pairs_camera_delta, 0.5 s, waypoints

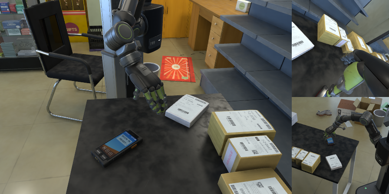R 12 14 652, -5 86 52, 81 33 -47, 83, tips 16 -2 113, 25 100 110, 7 102 114, -11 102 110, -29 98 91. Camera 1268, 1 -83 -55

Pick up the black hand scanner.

position x=-94 y=+112 z=+5 rotation rx=-2.1 ry=-2.1 rz=+0.4
